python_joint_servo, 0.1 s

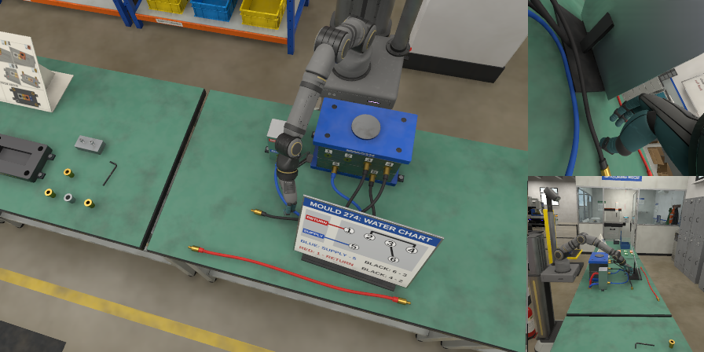R joints 17 47 6 72 25 26 -61, 659 -96 91, 10 -17 -98, 92 39 3, 30, tips 12 18 105, 18 60 105, 3 61 105. Torso joints 582. Base. Camera 1067 21 1268, -37 -17 -91, -27 96 -7
arm.servo_j([0.303, 0.820, 0.103, 1.263, 0.443, 0.451, -1.062])
arm.gripper.move(0.030)
arm.move_thumb(0.012, 0.018, 0.105)
arm.move_index(0.018, 0.060, 0.105)
arm.move_middle(0.003, 0.061, 0.105)
torso.move(0.582)
base.move(0.000, 0.000, 0.000)

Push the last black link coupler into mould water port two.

arm.servo_j([0.261, 0.875, -0.020, 1.205, 0.443, 0.352, -0.908])
arm.move_thumb(0.013, 0.018, 0.105)
